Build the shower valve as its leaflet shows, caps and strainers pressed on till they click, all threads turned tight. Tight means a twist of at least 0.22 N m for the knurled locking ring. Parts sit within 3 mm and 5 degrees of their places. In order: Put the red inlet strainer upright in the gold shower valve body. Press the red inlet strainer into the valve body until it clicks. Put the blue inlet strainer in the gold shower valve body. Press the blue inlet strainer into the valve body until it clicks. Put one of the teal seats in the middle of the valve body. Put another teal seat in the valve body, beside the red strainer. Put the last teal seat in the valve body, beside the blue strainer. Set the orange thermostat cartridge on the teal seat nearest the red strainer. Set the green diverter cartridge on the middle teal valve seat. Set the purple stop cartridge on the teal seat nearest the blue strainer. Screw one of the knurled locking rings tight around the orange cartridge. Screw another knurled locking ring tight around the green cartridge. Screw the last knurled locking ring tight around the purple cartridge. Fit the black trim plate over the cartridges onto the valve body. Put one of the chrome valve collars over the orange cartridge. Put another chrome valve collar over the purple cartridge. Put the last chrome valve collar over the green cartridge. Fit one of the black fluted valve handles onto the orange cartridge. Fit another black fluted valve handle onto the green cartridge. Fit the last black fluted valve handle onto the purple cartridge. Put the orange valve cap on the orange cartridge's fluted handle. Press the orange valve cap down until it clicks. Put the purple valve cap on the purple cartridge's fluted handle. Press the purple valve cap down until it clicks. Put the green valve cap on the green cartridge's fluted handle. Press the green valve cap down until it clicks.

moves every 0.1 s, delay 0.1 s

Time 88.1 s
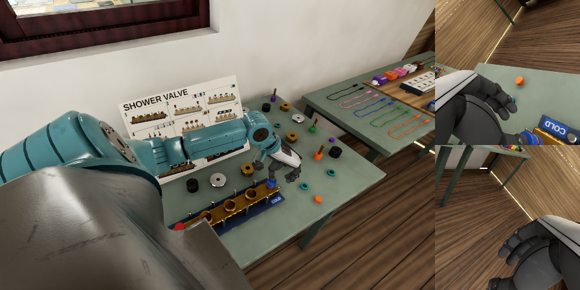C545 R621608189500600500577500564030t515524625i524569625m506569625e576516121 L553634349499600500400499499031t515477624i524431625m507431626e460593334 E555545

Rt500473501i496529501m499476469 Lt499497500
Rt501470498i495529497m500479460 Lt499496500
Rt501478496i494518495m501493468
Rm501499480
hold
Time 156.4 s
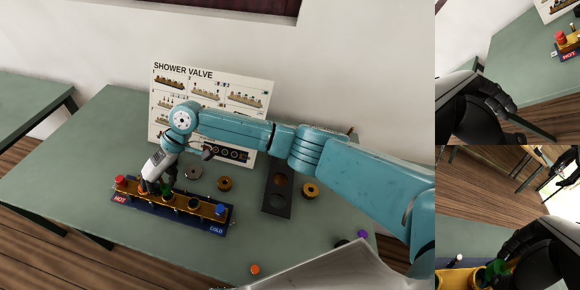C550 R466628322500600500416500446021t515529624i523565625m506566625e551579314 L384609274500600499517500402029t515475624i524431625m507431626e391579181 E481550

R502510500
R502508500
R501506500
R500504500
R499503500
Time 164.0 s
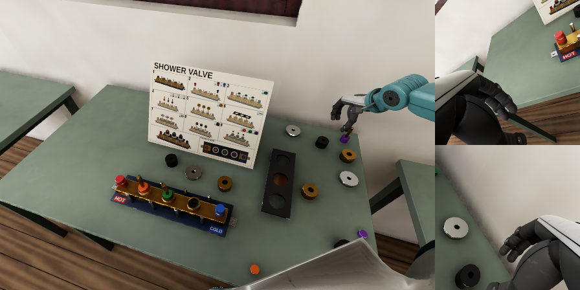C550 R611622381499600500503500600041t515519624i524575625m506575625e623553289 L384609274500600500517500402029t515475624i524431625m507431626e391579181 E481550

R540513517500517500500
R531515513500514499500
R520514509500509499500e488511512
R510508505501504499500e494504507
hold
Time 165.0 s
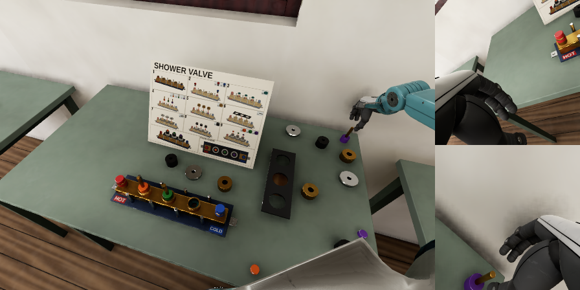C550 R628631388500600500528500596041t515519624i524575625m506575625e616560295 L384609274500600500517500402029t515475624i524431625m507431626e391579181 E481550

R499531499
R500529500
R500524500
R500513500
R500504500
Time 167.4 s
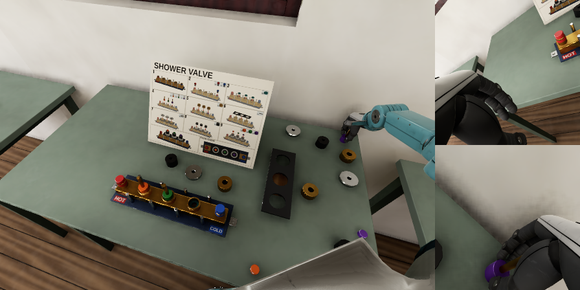C550 R627647388500600500528500596024t515525625i524564625m506566625e608570300 L384609274500600499517500402029t515475624i524431625m507431626e391579181 E481550

Rt501512498i499498499m500494499
hold
Rt501512497i499496498m500495498
R499494500m500494497
R497483499t501511497
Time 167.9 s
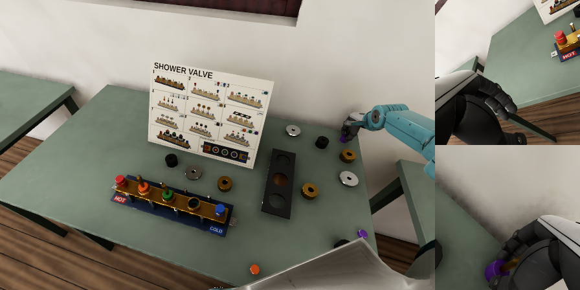C550 R627647387500600500528501596022t515528624i524564625m507565626e608569299 L384609274500600499517500402029t515475624i524431625m507431626e391579181 E481550

R488474493500497500500i499495499
R473471486500493500500t501512497
R461474480500490500500t501513497i499494499m499493498
R454480476500489500500t501514496m499492497
R451486475500488500500t501515496i499493498
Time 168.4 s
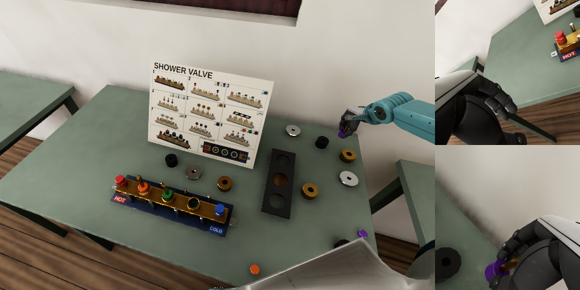C550 R615634381501600500518500598021t515528624i524564625m506564625e621557290 L384609274500600500517500402029t515475624i524431625m507431626e391579181 E481550

R449489475500488501500
R449491475499488501500
R449493474499487500500
R449495474499487500500
R449496475500488501500
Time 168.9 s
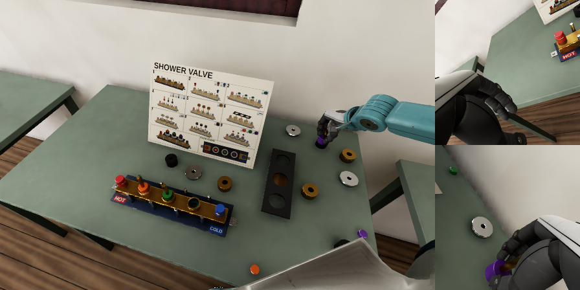C550 R588629368501600500495500600021t515528624i523564625m506564625e625552286 L384609274500600499517499402029t515475624i524431625m507431626e391579181 E481550

R450497475500488501500
R450498475499487501500e496506505
R450497475499487500500
R450496475500488500500
R449497474500488500500
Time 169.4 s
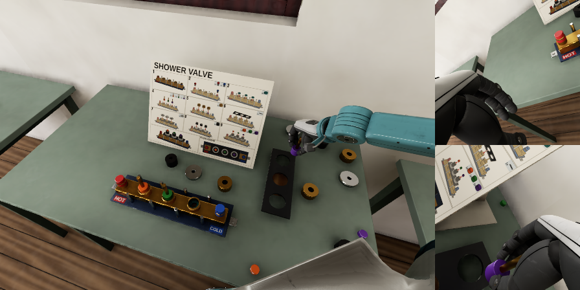C550 R563627356501600500475500597021t515528624i523564625m506564625e623555288 L384609274500600499517499402029t515475624i524431625m507431626e391579181 E481550

R450497475500488500500
R450497476499487501500
R450497475499487501500
R450497475500488500500t500515496
R449497475500488500500
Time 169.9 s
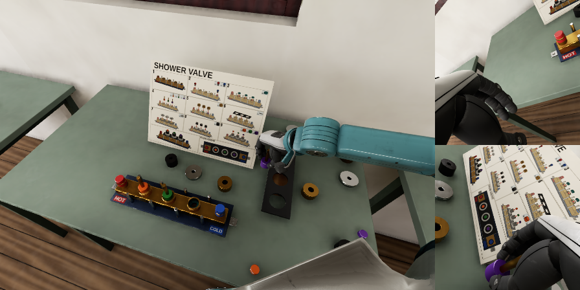C550 R533625340500600500451500587021t515528624i523564625m506564625e612571294 L384609274500600499517499402029t515475624i524431625m507431626e391579181 E481550

R449498475500488500500e469524515
R450498475500488501500
R450498475500487501500
R450499474500487500500
R451501475500488500500
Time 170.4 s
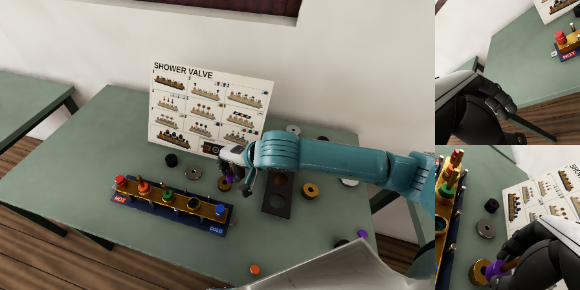C550 R509624328500600500434500575021t515528624i523564625m506564625e598581300 L384609274500600499517499402029t515475624i524431625m507431626e391579181 E481550

R452503476499489500500
R459505480500490500500
R470507485500492501500
R483507491500496501500
hold
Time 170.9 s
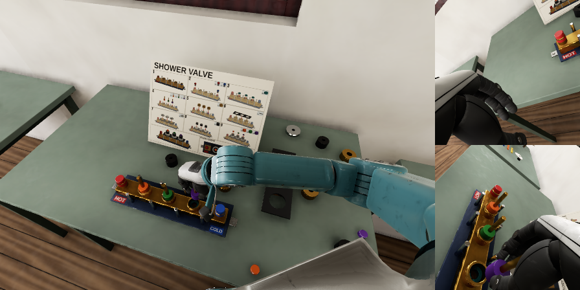C550 R485627317500600500420500561021t515528624i523564625m506564625e577590303 L384609274500600499517499402029t515475624i524431625m507431626e391579181 E481550

R499501500
hold
hold
R501504499
R502509498
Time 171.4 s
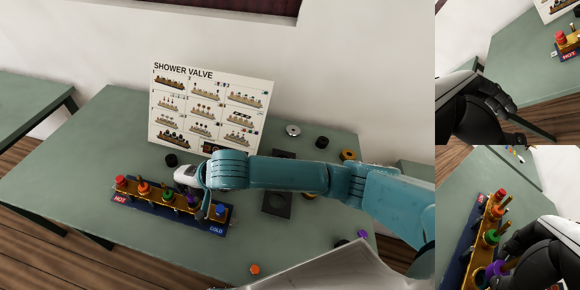C550 R484628316500600500420500560021t515528624i523564625m506564625e577591302 L384609274500600499517500402029t515475624i524431625m507431626e391579181 E481550

R502510498e502500499
R501509499
R500507499
R501506498
R500505499
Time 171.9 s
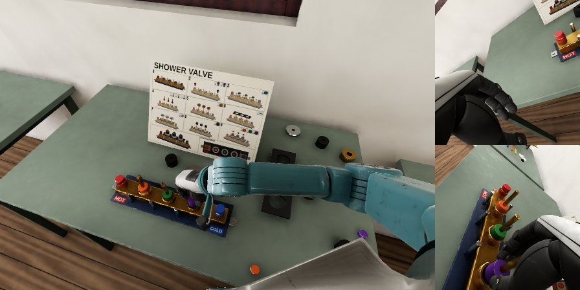C550 R485632315500600500420500561021t515528624i523564625m506564625e578591301 L384609274500600499517500402029t515475624i524431625m507431626e391579181 E481550

R500503501
R499501502
R499501502
hold
R499500499
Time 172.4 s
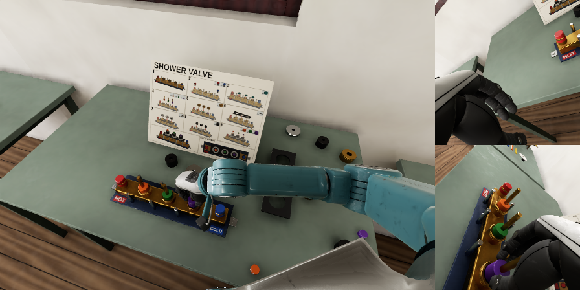C550 R485634316500600500420500561021t515528624i523564625m506564625e577592301 L384609274500600499517500402029t515475624i524431625m507431626e391579181 E481550

R500500498
R501501498
R502501500
R502500501
R501501501
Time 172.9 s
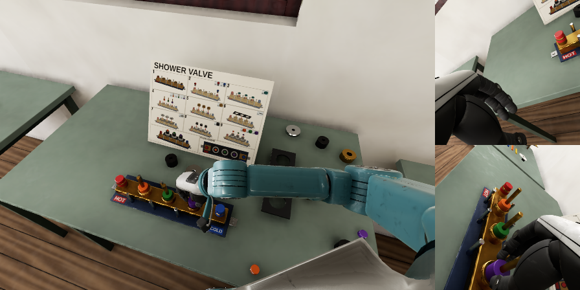C550 R485634315500600500420500561021t515528624i523564625m506564625e578592301 L384609274500600499517500402029t515475624i524431625m507431626e391579181 E481550

R499502500
R499502500
hold
R500502500
hold
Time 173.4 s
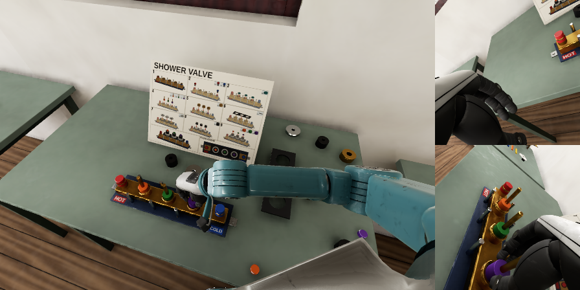C550 R485634316500600500420500561021t515528624i523564625m506564625e578592301 L384609274500600500517500402029t515475624i524431625m507431626e391579181 E481550

hold
R500504500t501524492i499489496m500488495
R500505500t503535485i498483494m499482492
R500506500t503536485
R500507500t503536484i497483493m499481491
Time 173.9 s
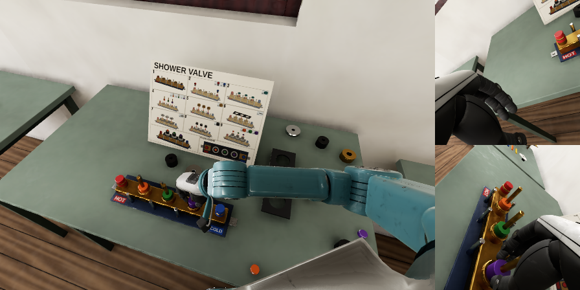C550 R485635316500600500420499561019t514529624i524563625m505564625e578592300 L384609274500600500517500402029t515475624i524431625m507431626e391579181 E481550

R500507500t504536484
R501507500500500499500
R501508501
R501509501
R501509501
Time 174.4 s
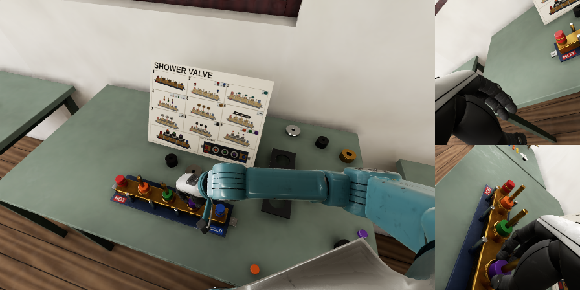C550 R484637316500600501420500560018t514529624i524562624m504563624e577593300 L384609274500600500517500402029t515475624i524431625m507431626e391579181 E481550

R501509501
hold
R501509501t506536483i497484494m502482492
hold
hold
R501506500t503529490i498488496m500486495 L508495505500502500500t500503500i500497500m500497500
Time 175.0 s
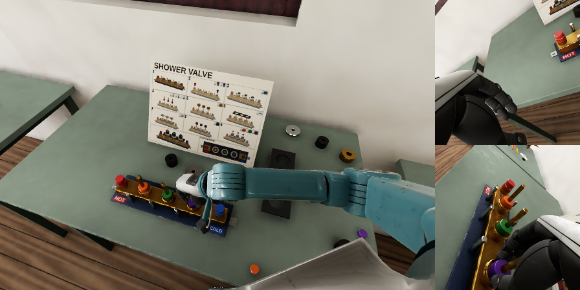C550 R484637316500600501420499560019t515529624i524562624m506563624e577593300 L384609274500600500517500402029t515475624i524431625m507431626e391579181 E481550

R501502499t500510498i499496499m499495499 L518489510500504500500t500508500i500492500m500492500
Rt499500500i499500500m499500500 L531489517500507500500t500513500i500487500m500487500
Rt499499500i499501500m499501500 L541493522500510500500t500513500i500488500m500488500
R501502500t500499500i500501500m500502500 L547497524500511500500
R501500500t500498499i500502499m500502499 L549499525500511500500t500504500e491507539
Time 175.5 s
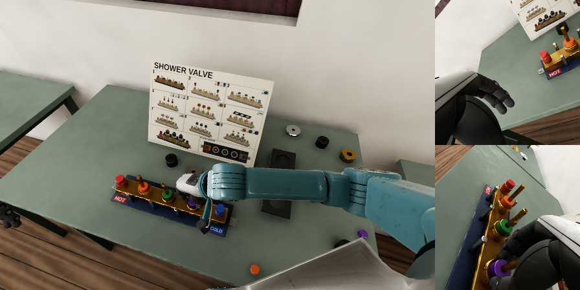C550 R485637316500600501420500560024t515526624i524565625m505566625e577593300 L402605283499600499503499400058t515489624i524417625m507417626e384576192 E481550

R500490500t500494500i500505500m500505500 L549500525500511499500e500518544
R499477500t500494500i500508500m501508500 L550501526500512499500e508524547
R499463500m501506500 L550502525500512499500e515525548
R500454501m501502500 L549502525501512499500e519523547
R505451506502500501500t501500500 L549503525501511500500
